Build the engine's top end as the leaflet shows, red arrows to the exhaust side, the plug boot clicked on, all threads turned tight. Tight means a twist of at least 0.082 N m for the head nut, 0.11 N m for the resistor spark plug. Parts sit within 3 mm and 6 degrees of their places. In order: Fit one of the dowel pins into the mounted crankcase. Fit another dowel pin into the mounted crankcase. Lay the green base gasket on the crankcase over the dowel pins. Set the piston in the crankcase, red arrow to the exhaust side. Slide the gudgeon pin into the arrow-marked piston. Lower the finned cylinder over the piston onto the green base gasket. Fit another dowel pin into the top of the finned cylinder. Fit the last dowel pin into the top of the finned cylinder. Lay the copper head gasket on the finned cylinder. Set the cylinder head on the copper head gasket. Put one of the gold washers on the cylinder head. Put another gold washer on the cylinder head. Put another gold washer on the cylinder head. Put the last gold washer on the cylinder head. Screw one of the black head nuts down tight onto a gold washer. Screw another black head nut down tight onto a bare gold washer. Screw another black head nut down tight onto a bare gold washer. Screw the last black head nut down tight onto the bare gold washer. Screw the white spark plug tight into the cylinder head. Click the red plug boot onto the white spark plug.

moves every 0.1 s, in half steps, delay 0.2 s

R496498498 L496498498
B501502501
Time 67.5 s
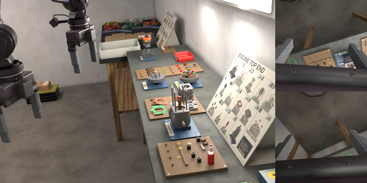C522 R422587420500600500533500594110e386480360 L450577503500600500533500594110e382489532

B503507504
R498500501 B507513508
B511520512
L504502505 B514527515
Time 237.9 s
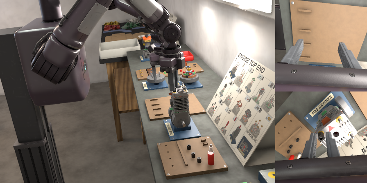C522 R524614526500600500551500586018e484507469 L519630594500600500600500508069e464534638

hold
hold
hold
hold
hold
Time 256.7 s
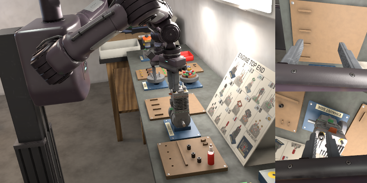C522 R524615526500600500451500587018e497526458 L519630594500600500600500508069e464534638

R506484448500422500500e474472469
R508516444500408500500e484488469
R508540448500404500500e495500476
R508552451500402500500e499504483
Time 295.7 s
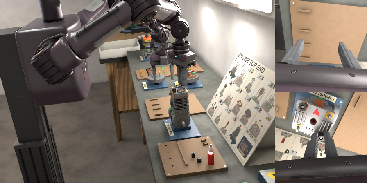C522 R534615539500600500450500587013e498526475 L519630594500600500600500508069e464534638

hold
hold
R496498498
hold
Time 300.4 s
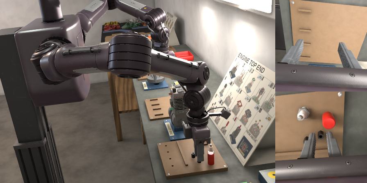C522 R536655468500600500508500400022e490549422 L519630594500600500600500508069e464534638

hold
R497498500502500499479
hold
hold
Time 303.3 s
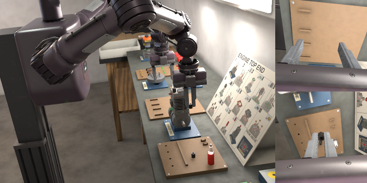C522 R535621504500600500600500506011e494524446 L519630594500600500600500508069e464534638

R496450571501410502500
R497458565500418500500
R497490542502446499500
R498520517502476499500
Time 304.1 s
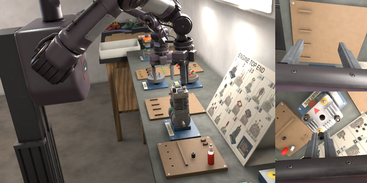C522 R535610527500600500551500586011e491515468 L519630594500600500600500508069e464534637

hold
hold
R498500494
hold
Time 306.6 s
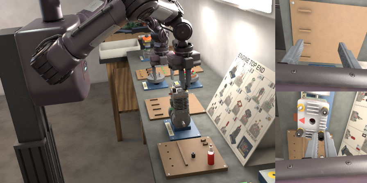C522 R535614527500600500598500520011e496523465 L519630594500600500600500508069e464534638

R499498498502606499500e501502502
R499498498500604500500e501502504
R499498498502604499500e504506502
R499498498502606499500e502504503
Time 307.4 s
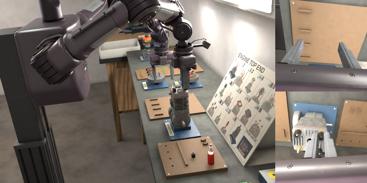C522 R535614527500600500516500401011e498525464 L519630594500600500600500508069e464534638

R500498497500606500500e501500504
R500498497500606500500e501502504
R500498497502606499500e500500503
R500498497502606499500e501502502
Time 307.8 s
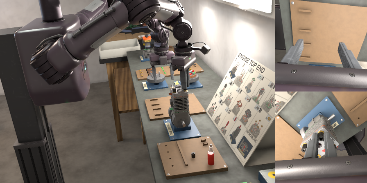C522 R535614527500600500440500420011e498525464 L519630594500600500600500508069e464534638

R499498496500606500500e502504503
R498498497500604500500e501502504
R498498497500606500500e502502503
R498498497500606500500e502502503
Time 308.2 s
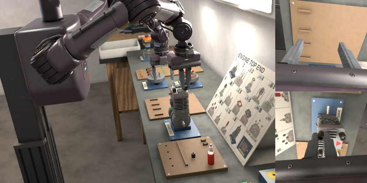C522 R535614527500600500401500488011e498525464 L519630594500600500600500508069e464534638

R498498497500604500500e502504503
R498498497500604500500e499500506
R498498497500598500510
R498498497500562500507e504506502
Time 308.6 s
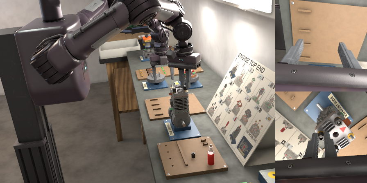C522 R535615527500600500422500563011e498525464 L519630594500600500600500508069e464534638

hold
hold
hold
hold
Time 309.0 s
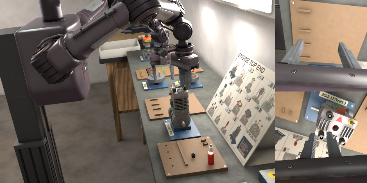C522 R535614527500600500451500587019e498526463 L519630594500600500600500508069e464534638

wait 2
R498498497500456500500
R498498497500412500500
R496498498500396500500e487478512
R497500500502394499500
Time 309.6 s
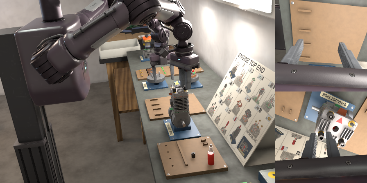C522 R535614527500600500439500580018e498525464 L519630594500600500600500508069e464534638

R499498498502396499500e485476517
R498498497500396500500
R498498497499394498500
R498500497499394498500
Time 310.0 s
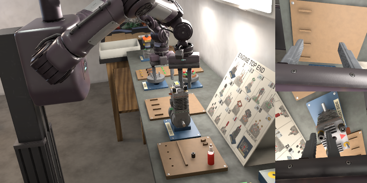C522 R535614527500600500401500512018e494520466 L519630594500600500600500508069e464534638

R498498497500396500500
R498498497500396500500
R496498498500394500500e496496508
R496498498500394500500e502504503
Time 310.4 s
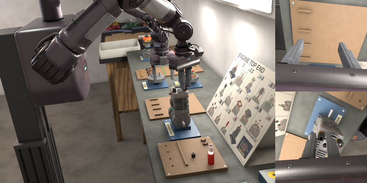C522 R535614527500600500423500437018e491515469 L519630594500600500600500508069e464534638

R499500498500396500500e502504503
R499500498500396500500e502504503
R499498498500396500500e504504502
R498498497500396500500e501500504
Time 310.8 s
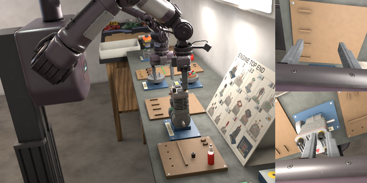C522 R535614527500600500492500400018e490514470 L519630594500600500600500508069e464534638

R498498497500394500500e501500504
R498500497500394500500e502504503
R499500498500396500500e502504503
R498498497500396500500e502504503
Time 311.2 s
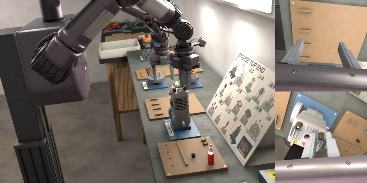C522 R535614527500600500566500425018e490513470 L519630594500600500600500508069e464534638

R498498497500394500500e504504502
R498498497500394500500e504504502
R497498500500396500500e500500507
R497500500500396500500e500502507
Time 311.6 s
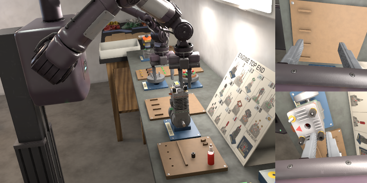C522 R535614527500600500600500496018e490514470 L519630594500600500600500508069e464534638

R498500497500394500500
R498498497500402500500
R498496497500440500500
R496498498500480500500
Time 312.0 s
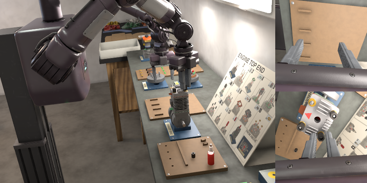C522 R535615527500600500572500569018e489513471 L519630594500600500600500508069e464534638

R499500498
R499500498500500500482
hold
R498498497
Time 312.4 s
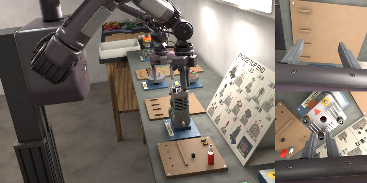C522 R535614527500600500551500586018e488511472 L519630594500600500600500508069e464534638

hold
hold
hold
R498498497502508499500
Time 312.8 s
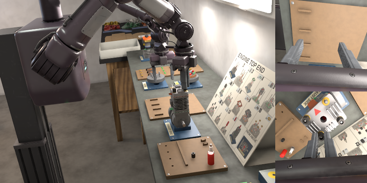C522 R535614527500600500551500586012e488511472 L519630594500600500600500508069e464534638

R498498497502544499500
R499498498500584500500
R499498498500602500500
R499498498502604499500
R498498497502606499500
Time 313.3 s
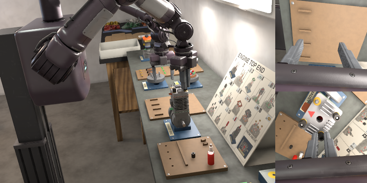C522 R535614527500600500576500565011e490513471 L519630594500600500600500508069e464534638

R498498497500606500500
R498498497502606499500
R498498497502604499500
R498498497500604500500
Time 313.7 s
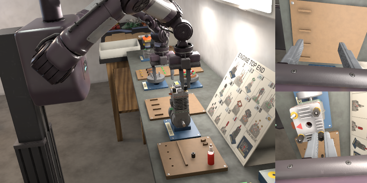C522 R535614527500600500599500489011e494519467 L519630594500600500600500508069e464534638

R498498497500606500500
R498498497502606499500e510520497
R498498497500604500500e502506503
R498498497500604500500e500498507
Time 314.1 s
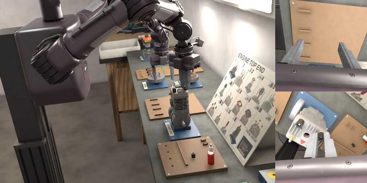C522 R535615527500600500561500421011e498525464 L519630594500600500600500508069e464534638

R498498497500606500500e501502504
R498498497500606500500e501502504
R498498497500604500500e502504503
R498498497500604500500e501500504
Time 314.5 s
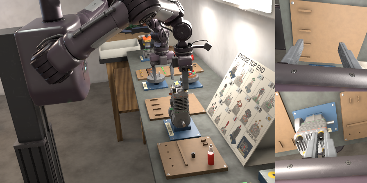C522 R535615527500600500486500401011e498525464 L519630594500600500600500508069e464534638

R498498497502606499500e501500504
R498498497502606499500e499500506
R498498497500606500500e501504504
R498498497500604500500e504504505
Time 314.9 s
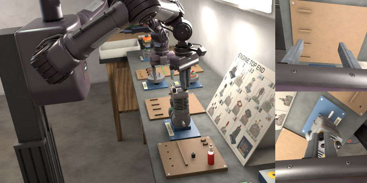C522 R535615527500600500419500442011e498525464 L519630594500600500600500508069e464534638

R498498497500604500500e502500506
R498498497500606500500e501502504
R498496497500606500500e501502504
R498496497502606499500e502504503
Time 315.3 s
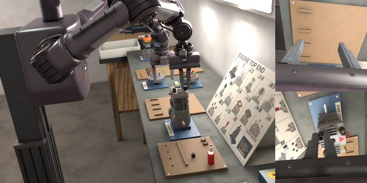C522 R535615527500600500402500518011e498525464 L519630594500600500600500508069e464534638

R498496497502598499510e502504503
R498496497500560500507
R498496497500520500500
hold
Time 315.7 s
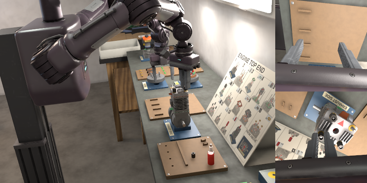C522 R535615527500600500443500582011e498526463 L519630594500600500600500508069e464534638

hold
R497500500
hold
hold
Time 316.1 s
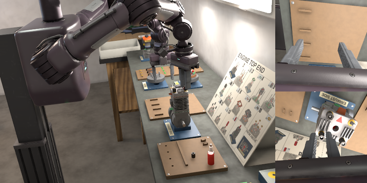C522 R535614526500600500451500587018e498526463 L519630594500600500600500508069e464534638

hold
hold
hold
R498498497500456500500
R498498497500412500500e488480511
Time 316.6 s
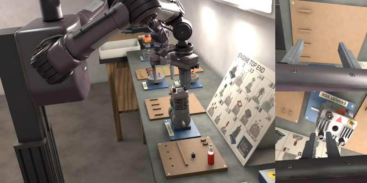C522 R535614527500600500451500587018e498526464 L519630594500600500600500508069e464534638

R498498497500396500500
R498498497500394500500
R499500498500394500500e485476517
R499500498502396499500
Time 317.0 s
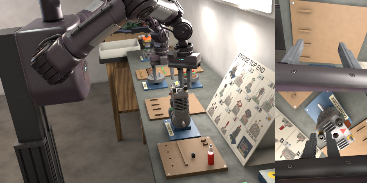C522 R535614527500600500409500541018e496522465 L519630594500600500600500508069e464534638

R498498497502396499500
R496498498500396500500e483476521
R496498498499396498500
R498498497499396498500e492492513
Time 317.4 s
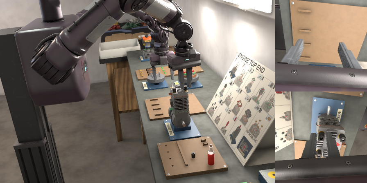C522 R535614527500600501407500463018e493517467 L519630594500600500600500508069e464534638

R498498497500394500500e504504505
R499500498501394502500e504502505
R499500498500396500500e500500507
R498498497500396500500e502504503
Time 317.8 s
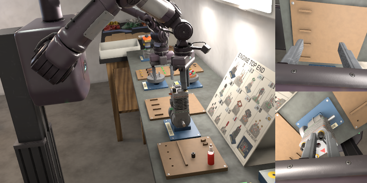C522 R535614527500600500463500407018e490514470 L519630594500600500600500508069e464534638

R498498497500394500500e503506500
R498498497502394499500e502504503
R498498497502394499500e502502503
R499498498500396500500e505506504
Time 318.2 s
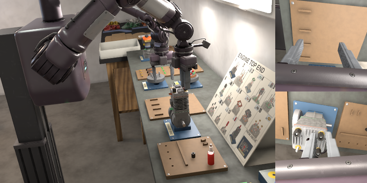C522 R535614527500600500541500409018e490514470 L519630594500600500600500508069e464534638

R499500498500396500500
R496500498500394500500e499500508
R496498498499394498500e504506502
R498498497500396500500e506506501
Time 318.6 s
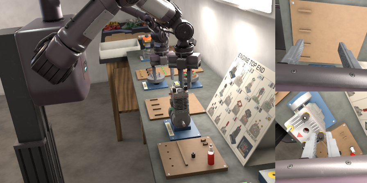C522 R535614527500600500594500467018e490513470 L519630594500600500600500508069e464534638

R498498497500396500500e502504503
R499500498500394500500e501502504
R499500498500394500500
R499498498500402500500
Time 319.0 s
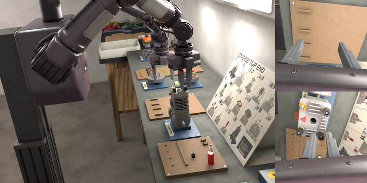C522 R535614527500600500589500545018e490513470 L519630594500600500600500508069e464534638

R498498497500440500500
hold
R498498497
R498498497500500500482
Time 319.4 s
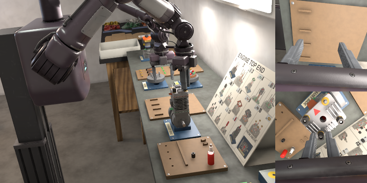C522 R535614527500600500551500586018e488511472 L519630594500600500600500508069e464534638

hold
hold
hold
hold
hold
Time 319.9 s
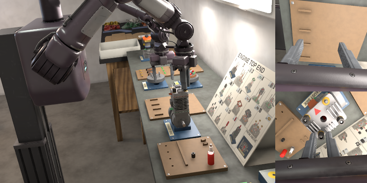C522 R535614527500600500551500586018e487511472 L519630594500600500600500508069e464534638

R498500497502508499500
R498500497502544499500
R498500497500584500500
R499500498500602500500
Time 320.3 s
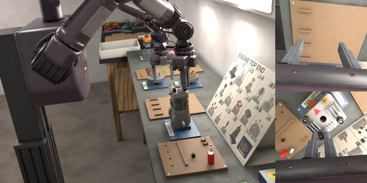C522 R535614527500600500553500585011e488511472 L519630594500600500600500508069e464534638

R499500498500606500500
R499500498502606499500
R499500498502604499500
R498500497503604500500
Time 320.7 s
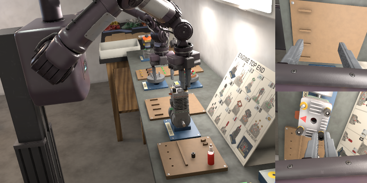C522 R535614527500600500596500529011e492516469 L519630594500600500600500508069e464534638

R498500497503606500500
R499500498500606500500
R499500498500604500500
R499498498500606500500e510518497
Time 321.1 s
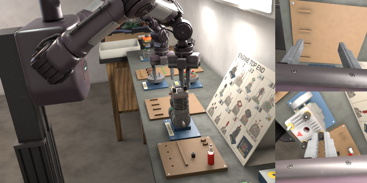C522 R535614527500600500587500451011e496522465 L519630594500600500600500508069e464534638

R498498497500606500500e502504503
R498498497502604499500e501502502
R498498497502604499500e502504503
R498498497500606500500e501500504
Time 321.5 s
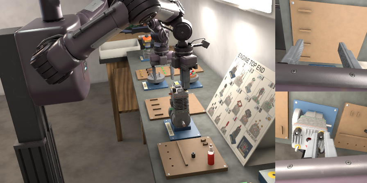C522 R535614527500600500526500403011e498525464 L519630594500600500600500508069e464534638

R498498497500606500500e502502506
R498498497500606500500e499500506
R498498497500606500500e502504503
R498498497500604500500e501502504
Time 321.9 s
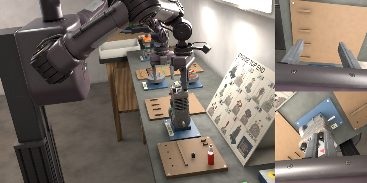C522 R535614527500600500448500414011e498525464 L519630594500600500600500508069e464534638

R498498497502606499500e501502504
R498498497502606499500e501502504
R498498497500604500500e504504505
R498498497500604500500e502502506
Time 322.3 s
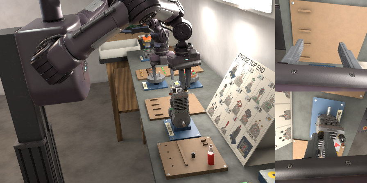C522 R535614527500600500402500478011e498525464 L519630594500600500600500508069e464534638

R498498497500606500500e499500506
R498498497500606500500e501504504
R498498497502598499510
R498498497502560499507
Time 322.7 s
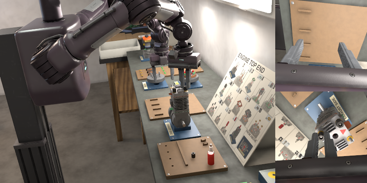C522 R535614527500600500417500555011e498525464 L519630594500600500600500508069e464534638

R498498497500520500500
hold
hold
hold
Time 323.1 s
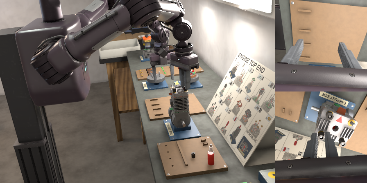C522 R535614526500600500451500587021e499527463 L519630594500600500600500508069e464534638

hold
hold
R497498500500456500500e494488509
R497498500500412500500
R498500497500396500500e487476512
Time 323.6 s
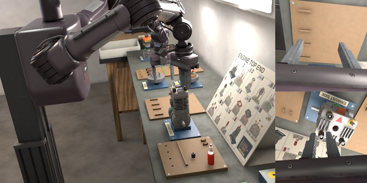C522 R535614527500600500447500585018e499527463 L519630594500600500600500508069e464534638

R498500497500394500500
R498498497500394500500
R498498497500396500500e487478515
R498500497500396500500
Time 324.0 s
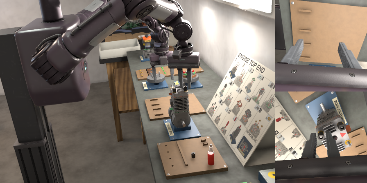C522 R535614527500600500402500522018e496522465 L519630594500600500600500508069e464534638

R498498497500394500500
R498498497500394500500e483476521
R499498498502396499500e487482515
R499498498502396499500
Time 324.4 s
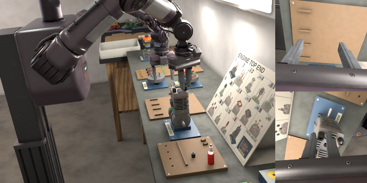C522 R535615527500600500417500444018e493517468 L519630594500600500600500508069e464534638

R498500497500396500500e500500507
R498500497500396500500e507508502
R498500497500394500500e504506502
R498498497500394500500e502504503
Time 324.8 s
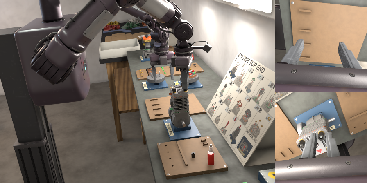C522 R535615527500600500482500402018e490513470 L519630594500600500600500508069e464534638

R498498497502394499500e504504502
R497498500502396499500e501502504
R496500498500396500500e500502507
R498500497500394500500e502504506
